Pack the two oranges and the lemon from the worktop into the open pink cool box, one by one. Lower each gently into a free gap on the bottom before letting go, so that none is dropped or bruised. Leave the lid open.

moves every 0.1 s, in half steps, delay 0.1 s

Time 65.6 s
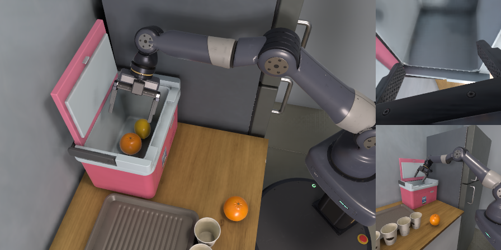C554 R459710412469583453595530490106e558650416

R578494451475506503500
R585510451476506502500
R590520454478506501500
R593528458479506499500
R592534459481506500500
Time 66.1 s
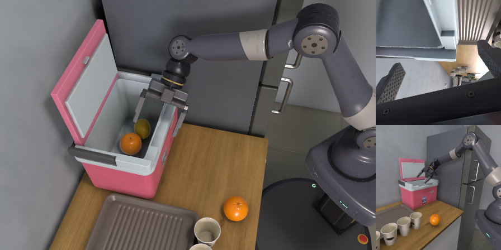C554 R479708398462569438593531478106e575631412

R589540464483504497500
R588546466486504496500
R585552471488506493500
R582556472489506491500
R579562473492506490500
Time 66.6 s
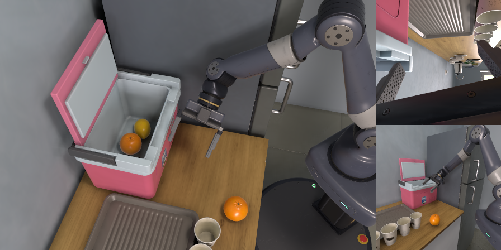C554 R503720388459560431591525468106e584625410

R578566474493506489500
R577566476494506487500
R574566477494506487500
R574568477496506488500
R575568480496506488500
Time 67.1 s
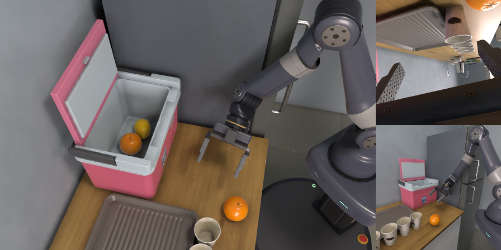C554 R523737381461558429591513461106e582626411

R572564480496506488500
R565560481496506488500
R550546483496504491500
R534530490497502493500
R518514497
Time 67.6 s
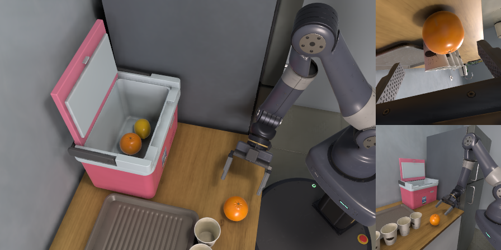C554 R540752376463559429589502455106e572634414

R504504500
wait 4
R500500500
hold
hold
hold
R495506492500500500497
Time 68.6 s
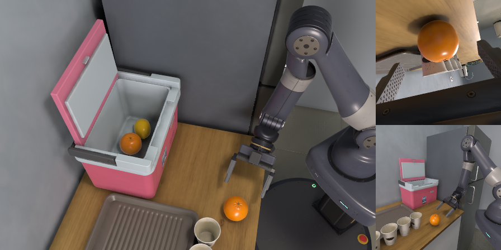C554 R543755375464559428589500455106e570636415

R489516479
R482530464501500498497
R478538454501502498497
R478540452500502500497
R479534457500500500497
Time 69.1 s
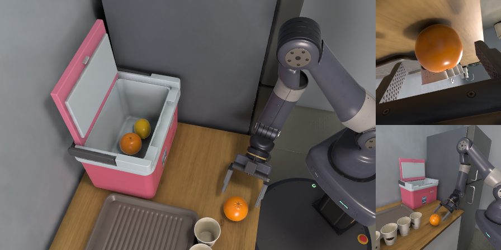C554 R539761368464560429589500455100e564641409

R485524470500500500497
R493512484500500500497
R499504495500500500496
hold
hold
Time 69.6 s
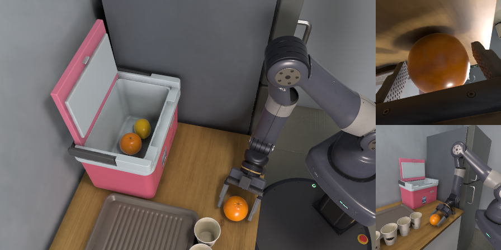C554 R536767361464560429589499455091e558647403

R500500500499500502497
hold
R502500501500500500497
R502498501
R502498501500500500497
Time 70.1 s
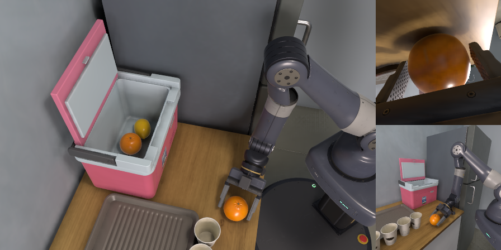C554 R536767361464560428589500455085e558647403

hold
R500500500500500500497
hold
R503498499500500500497
R503498499
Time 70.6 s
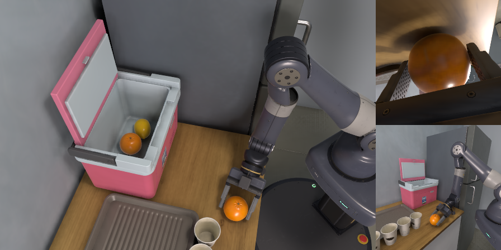C554 R536767361464560428589500455079e558647403

R500500500500500500497
hold
R502500501500500500497
hold
R502500501500502500497
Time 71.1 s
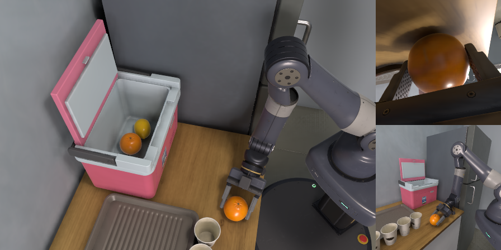C554 R536767361464560428589500455074e558647403

R500500500500502500497
R500500500500500500497
R500500500500500500497
R502500501500500500497
R500498500
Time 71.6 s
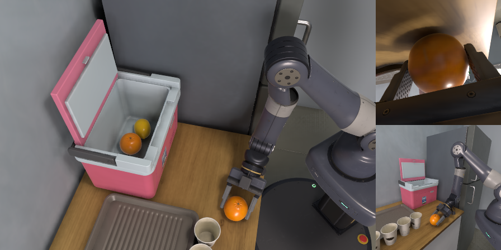C554 R536767361463560429589500454072e558647403

R496494502500500500497
R492486505
R483472509
R474458512499500502497
R461440519
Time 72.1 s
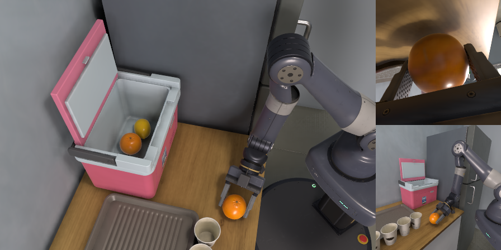C554 R534764362463560429589500454072e560645403

R451426524497502501500
R444416527
R444416527499502502500
R441414528498502503500
R439414529
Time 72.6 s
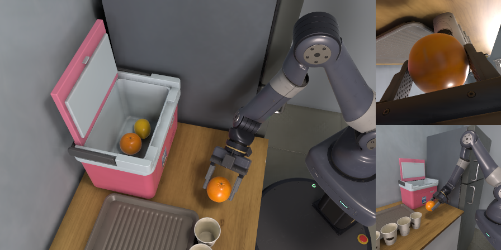C554 R520745368462559428588500453072e573632405

R438418530500502500500
R438418530500504500500
R435420531502504501500
R435422531
R432426532503502499500
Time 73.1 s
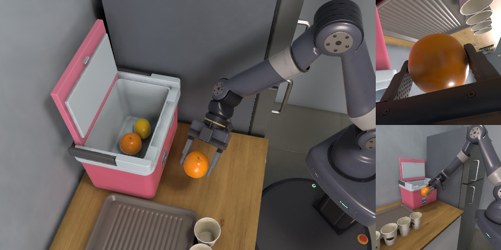C554 R503723377460558430587501451072e582625406

R428430534504504498500
R422440537507504497500
R416452539509504496500
R411470540510506494500
R407486542513506494500
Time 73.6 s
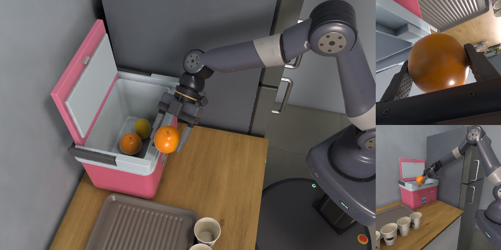C554 R482706387460563434586501449072e578628408

R411508540516506493500
R420522536516506493500
R442526526512504496500
R465522516508502498500
R485510505
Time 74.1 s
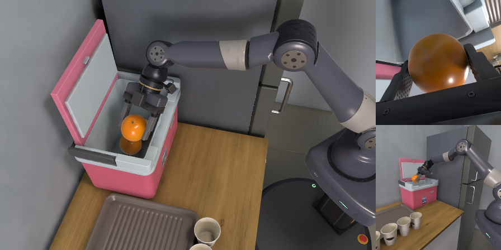C554 R460709397462574445583501445072e562643411

hold
hold
hold
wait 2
R504496500
hold
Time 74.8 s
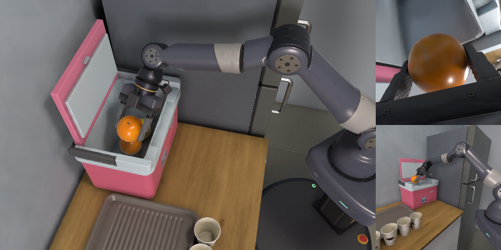C554 R458711398462575446583502445072e560646411

R504496500
hold
hold
R491506504503500499500
R479520508507500497500
R471550513510500494500
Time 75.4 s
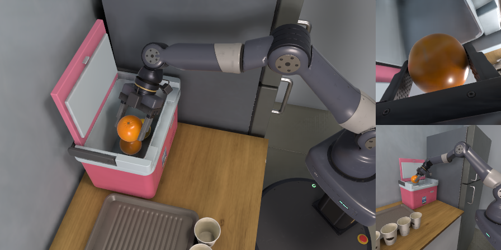C554 R457711398462576447583503445072e560646411

R467572513512498496500
R465588512513498494500
R466592510511500493500
R482594503508502491500
R501596498504502489500
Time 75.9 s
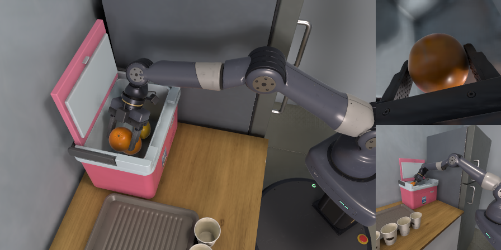C554 R449729402467583454584503446072e549665412

R513588494503500488500
R518580490504498486500
R516564489503498488500
R513548494502498492500
R508526498
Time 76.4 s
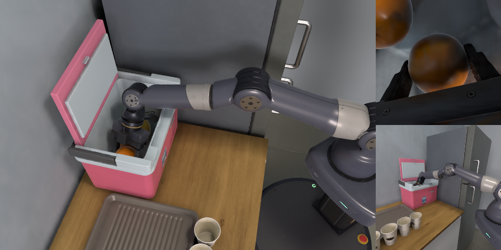C554 R450755400479588457584494446072e543680410

R505512499501500498500
R504504500
hold
hold
hold
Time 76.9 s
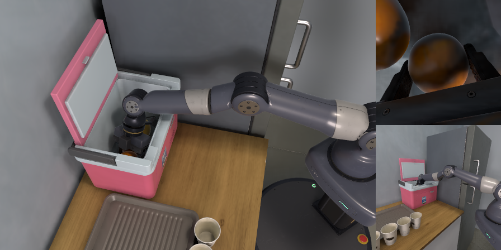C554 R451760400481589458584493446072e542683410

hold
R501500498
R501504498
R501506498
R501506498
R501506498
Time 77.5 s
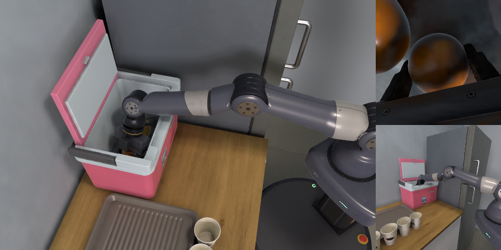C554 R451761399481589458584493446072e542684410

R503506499
R502506501
R502506501
R503496499
hold
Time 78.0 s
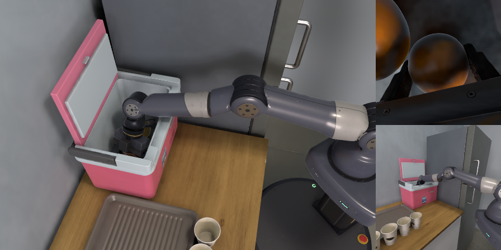C554 R451763399481589458584493447072e542686410

hold
R502496501
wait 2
R502498501
R502500501499500502515
hold
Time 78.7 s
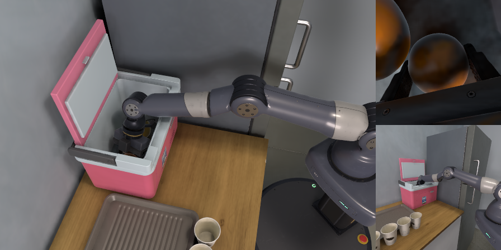C554 R450763399481589458584493446072e542686410

R503500499
hold
hold
R502490501498500499500
R502478501496500500500
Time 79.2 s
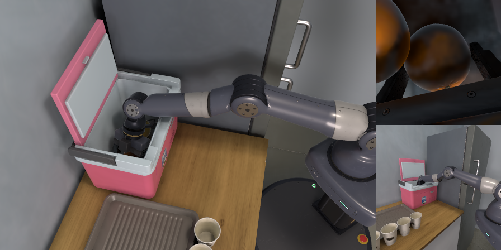C554 R451763399480588458584493447087e542685410

R499462502495502501500
R499446502493502503500
R499430509491504504500
R499416513488506504500
R501406517489506507500
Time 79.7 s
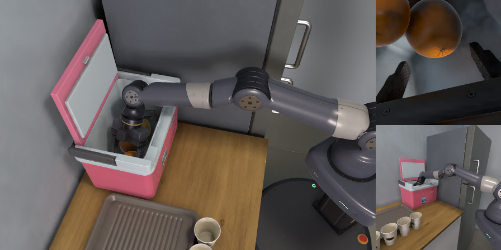C554 R450750401477585452583491445087e543680412

R508404519493506508500
R514400520497508510500
R522398518498508511500
R533400515500508512500
R544404512501508514523
